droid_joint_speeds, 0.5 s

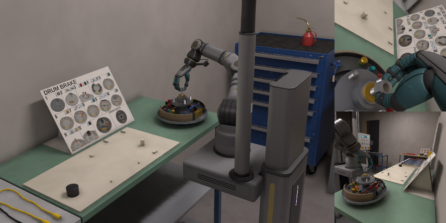R joints 78 69 86 60 -33 90 -79, 463 -253 1022, 0 1 -100, 45 89 1, 20, tips 13 24 105, 20 57 105, 6 57 105. Torso joints 549. Base. Camera -596 1320 1689, 55 -74 -38, -81 -58 -3

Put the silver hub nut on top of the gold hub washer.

[0.03, 0.02, -0.02, 0.07, -0.01, -0.06, -0.01, 0.94, 0.000, 0.000, 0.000, 0.000, 0.000, 0.000, 0.000, 0.000, 0.000, 0.000, 0.000, 0.000, 0.000]
